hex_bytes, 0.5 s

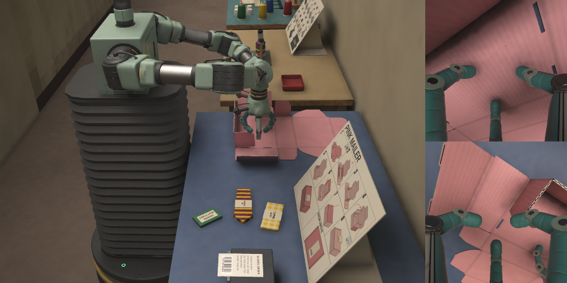R 136 899 1435, 0 100 -6, 6 6 100, 45, tips 0 -31 133, 26 15 132, -26 15 133. L 150 965 1616, 0 100 -2, 6 2 100, 68, tips 0 41 144, 36 -21 144, -38 -23 144. Base. Camera 980, -2 54 84, 100 4 0

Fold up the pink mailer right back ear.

3AF6AE8B35808007FDAE380080080080080080080080080080080080080080080080B80081180980080080081281E800800800800
